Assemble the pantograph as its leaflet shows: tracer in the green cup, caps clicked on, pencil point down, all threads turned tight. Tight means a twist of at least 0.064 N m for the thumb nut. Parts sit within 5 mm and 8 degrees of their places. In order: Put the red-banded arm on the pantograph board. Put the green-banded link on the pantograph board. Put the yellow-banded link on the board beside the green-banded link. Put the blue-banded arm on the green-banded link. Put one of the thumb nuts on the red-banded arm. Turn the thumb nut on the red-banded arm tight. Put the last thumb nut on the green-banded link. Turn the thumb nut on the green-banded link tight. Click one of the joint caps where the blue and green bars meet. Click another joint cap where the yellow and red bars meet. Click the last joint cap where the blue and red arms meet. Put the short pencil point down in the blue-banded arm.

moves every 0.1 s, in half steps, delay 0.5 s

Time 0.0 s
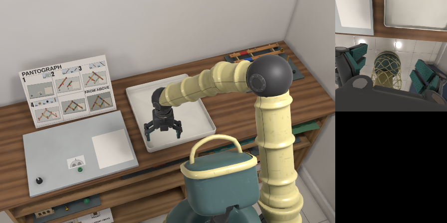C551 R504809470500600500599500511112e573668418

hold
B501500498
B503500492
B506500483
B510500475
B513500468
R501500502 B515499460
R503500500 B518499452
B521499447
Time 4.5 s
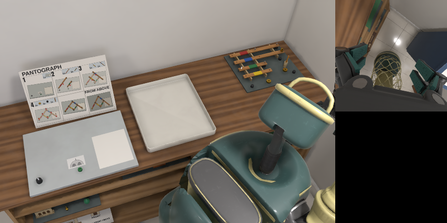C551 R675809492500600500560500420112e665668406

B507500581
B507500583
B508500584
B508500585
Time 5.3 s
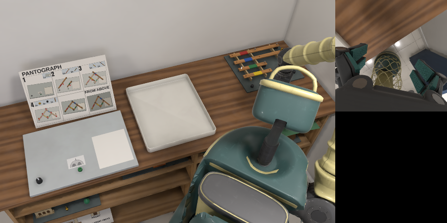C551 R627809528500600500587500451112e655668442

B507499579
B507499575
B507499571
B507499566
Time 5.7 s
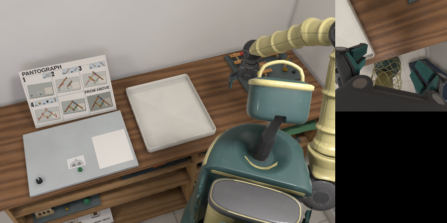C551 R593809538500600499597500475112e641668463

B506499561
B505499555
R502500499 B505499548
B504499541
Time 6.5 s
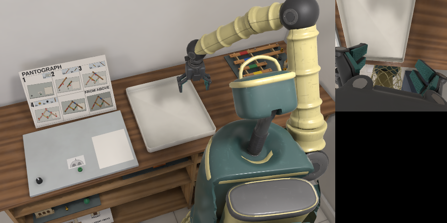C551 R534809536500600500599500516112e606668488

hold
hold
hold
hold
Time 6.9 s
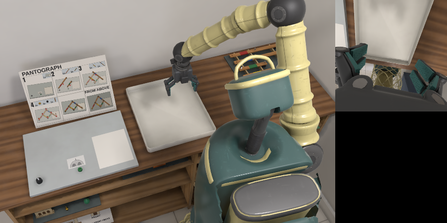C551 R523809533500600500597500524112e598668491

R506502508500502500460 B500500500
R516506521500506500460
R529514538500514500460
R542520554500518500460
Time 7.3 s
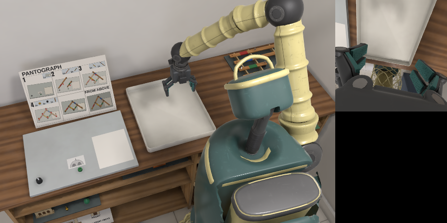C551 R522809533500600500597500525112e598668491

R553522568500522500476
R560526577500526500500
R563528580500528500500
R564528582502528499500e517520538
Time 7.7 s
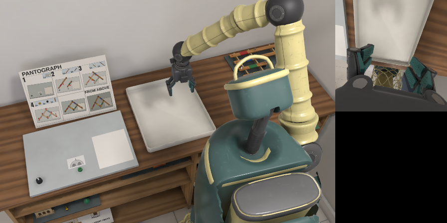C551 R526810538500600500598500520072e599668493

R564528582502528499500e518522539
R564528582502528499500e517522538
R564528582502528499500
R564528582503528500500
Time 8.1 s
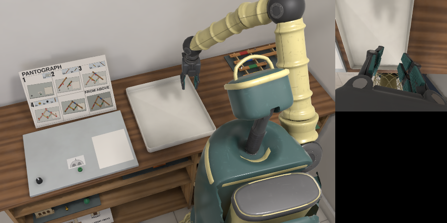C551 R537815552500600499600500504048e602671499

R564528582503528500500
R564526582502528499500
R564528582502528499500
R563528580502528499500e520536542
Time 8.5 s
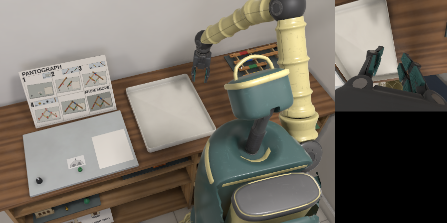C551 R551822570500600499598500482048e606676508

R563528580502528499500
R564528582502528499500
R564528582503528500500
R562526583503528500500
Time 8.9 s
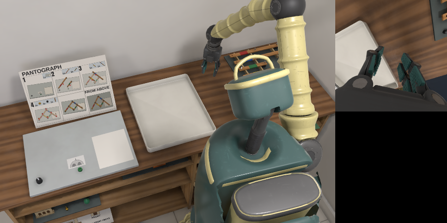C551 R565828588500600499592500461048e610683517

R564526582500528500500
R563528580500528500500
R561530582502528499500
R563528580502528499500e519558541
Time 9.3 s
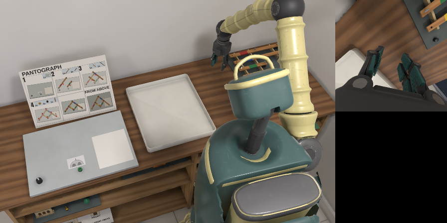C551 R581835609500600499580500440048e616694529

R563528580503528500500e525560542
R564528582503528500500e521564540
R559526579502526499500e515566536
R554524572502524499500
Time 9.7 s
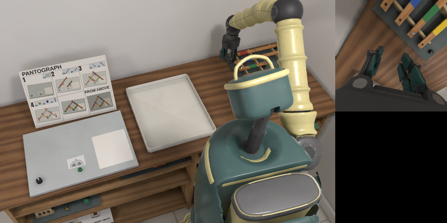C551 R595841627500600499565499424048e619706539

R545520561503520500500
R538516549503516500500
R527512535502512499500
R517508525502510499500
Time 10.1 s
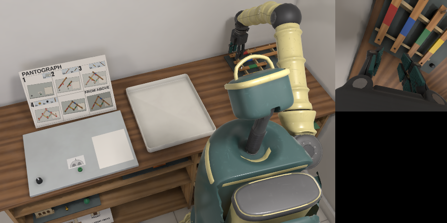C551 R609848645500600499548499412048e624720548

R509504515
R506502508502502499500
hold
hold
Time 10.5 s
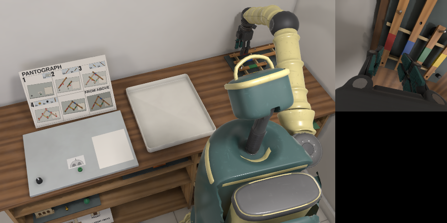C551 R618851655500600499537499407048e627730552

hold
hold
hold
R499498498
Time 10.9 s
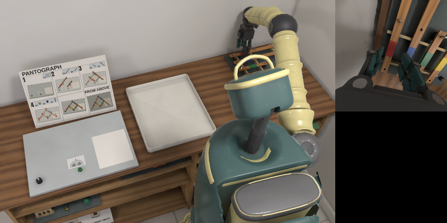C551 R620853658500600500533500406048e627735554

hold
hold
hold
R500508503
R501518504
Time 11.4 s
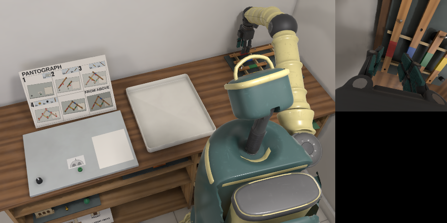C551 R620853658500600500534500406048e627734554

R504532505
R505538506501502502500
R502536503
R501526502
R499516498
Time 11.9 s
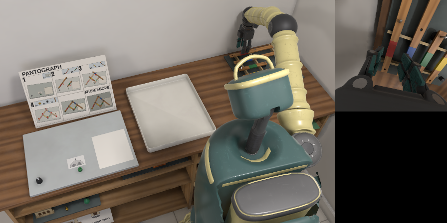C551 R620854659501600500534500406048e627736555

R499508498
hold
R500500500
R500500500500500500462
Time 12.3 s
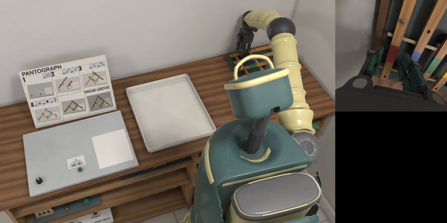C551 R621861660500600500533500406048e627742557

hold
hold
R499498498
hold
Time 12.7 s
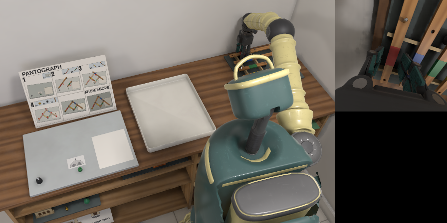C551 R621863660500600500533500406048e627743557

hold
hold
hold
R500486500
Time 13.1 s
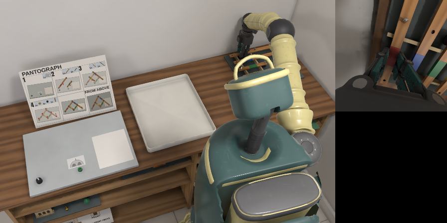C551 R621863660500600500533500406021e627743557

R499470498
R491450492
R482440481
R461444459
R441460440
R429474428e467432467
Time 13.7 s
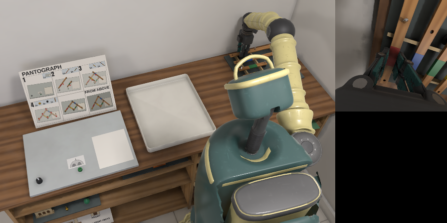C551 R621862660500600500533500406021e627742557

R427484425497502500500
R428492424
R427494425
R427492425
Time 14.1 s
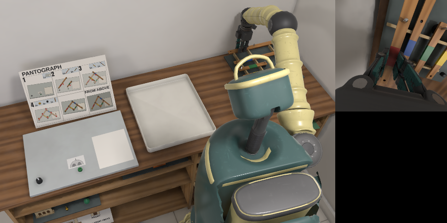C551 R613850652500600501533501406021e623726551

R427492425
R427492425500502500500
R427492425e455462464
R427492425
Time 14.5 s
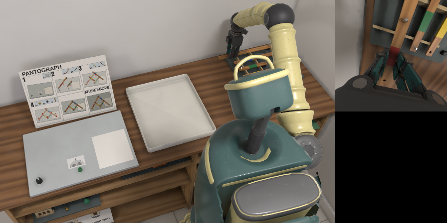C551 R597847635500600500532500405021e614713543

R427492425
R427492425498502501500
R427492425
R428492427
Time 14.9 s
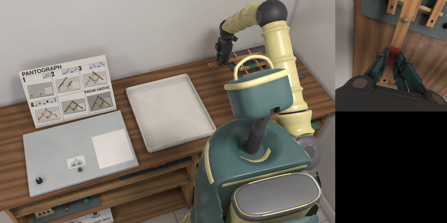C551 R580846618500600501531501405021e603704535

R431492427
R438492437e459482464
R448496447499502498500e468486472
R462496461e477490477
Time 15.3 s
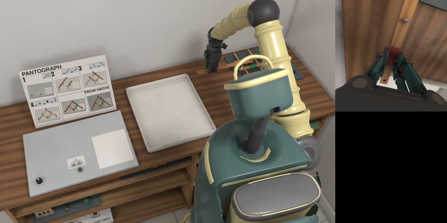C551 R566844604500600500530501405021e594698528

R473496475e484494482
R481498482e490496490
R490500487e494498495
R496500495e498498497
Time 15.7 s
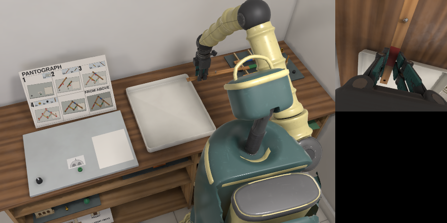C551 R552843589500600500530500405021e583693519

Re499500498
hold
hold
hold
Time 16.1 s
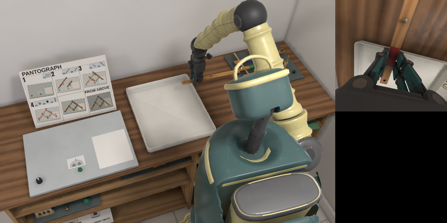C551 R546843583500600500529500404021e579692514

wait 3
B500500502
B500500509
R500500500 B500500519
B500500529
R497500500 B500500538
B500500547
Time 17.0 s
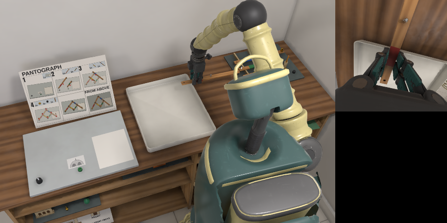C551 R546843583500600500529500404021e579692514

B500500555
R498498497 B500500562
B500500567
R499500498 B500500572
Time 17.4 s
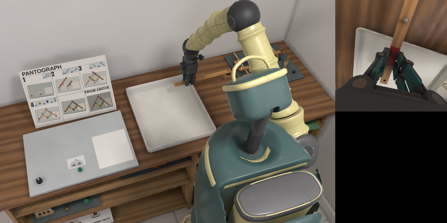C551 R531843580500600500537500407021e569692514

B500500576
B500500578
R499498498 B500500579
B500500579
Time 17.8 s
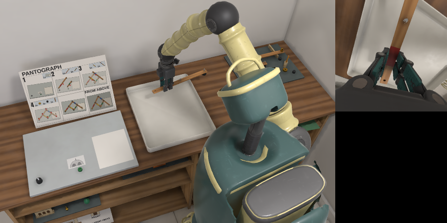C551 R498843568500600500554500416021e548692510

B500500578
B500500575
B500500571
B500500566
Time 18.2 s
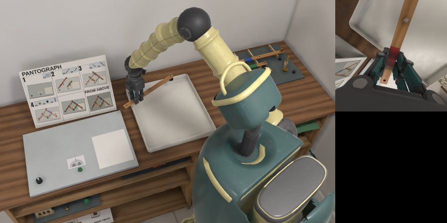C551 R461843544500600500572500431021e523692500

B501500560
B501500552
R501500502 B500500544
B500500536
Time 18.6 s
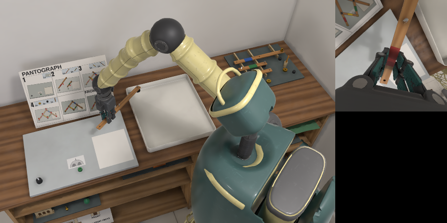C551 R434843516500600500585500447021e507692488

R502498503 B500500526
B500500516
R502500503498500501500
hold
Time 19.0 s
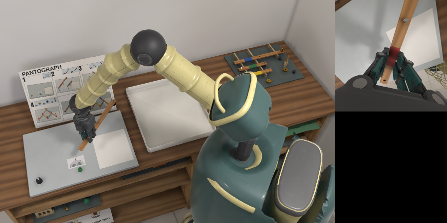C551 R415843487500600500593500464021e490692470

hold
hold
hold
R491502495
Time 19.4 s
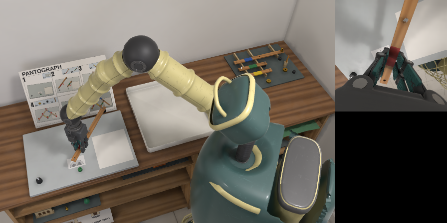C551 R411843478500600500595500469021e486692466

R480504488
R460508478
R443512469
R431516460500502500500e465544487
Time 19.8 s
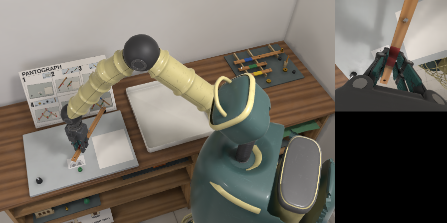C551 R411843479500600499595500469021e486692467

R423518456e460550498
R421520457501502502500e461554505
R424522458e462554507
R439522464e467550510
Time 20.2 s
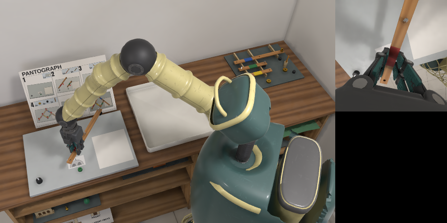C551 R403844474500600499595500469021e482697463

R454520473e474542512
R471522482e480534510
R483522491
R491516495
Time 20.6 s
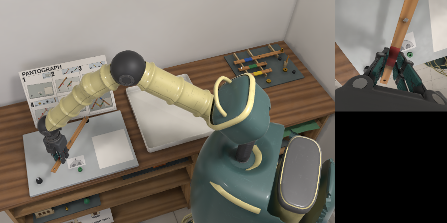C551 R386849465501600500595499467021e473709464

R495508496
R499502498
hold
hold
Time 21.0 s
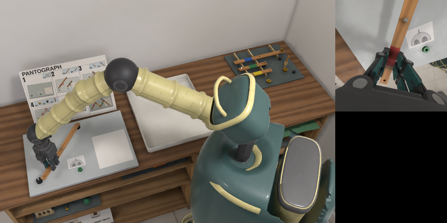C551 R378854461500600500595500467021e468717465

hold
hold
hold
hold
hold
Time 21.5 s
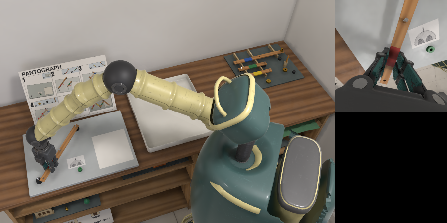C551 R378855460500600500595500468021e468718465

hold
R492500503
R484500505
R475500510
R469500512
R472502509
R479504506
R490506503
R497508500
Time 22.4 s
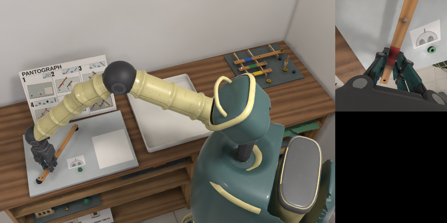C551 R375855461500600500595500468021e467720466

hold
hold
R500498500502500499500
hold
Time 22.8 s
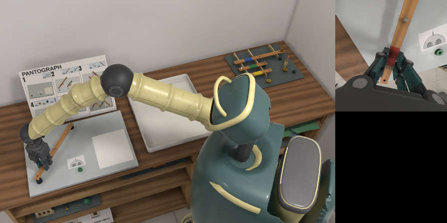C551 R370856463500600500595500468021e464724467

hold
R500504500
R500508500
R502512499
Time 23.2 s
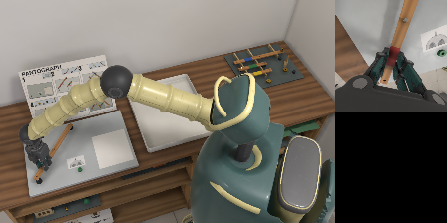C551 R369857463500600500595500468021e464725466

R502514499
R500516500
R500518500
R501516502
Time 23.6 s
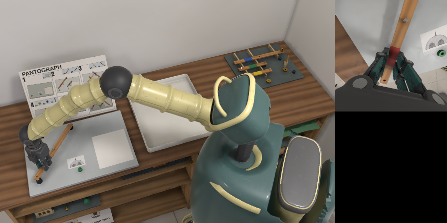C551 R369858463500600500595500468021e464726466

R501508502
R500502500
hold
hold
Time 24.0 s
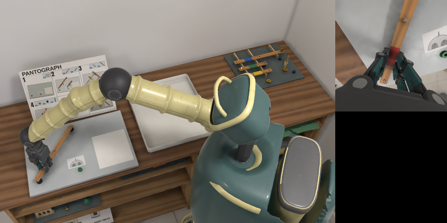C551 R369861463500600500595500468021e463728466

hold
R500502500500502500500
R500502500500502500519
hold
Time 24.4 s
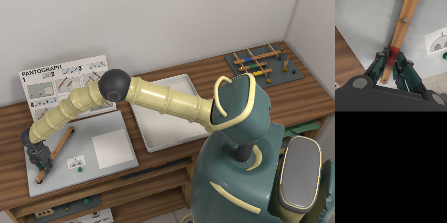C551 R369863463500600500595500468021e462729466

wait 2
R502492499500500500508
R502482499
R504466502
R509452508
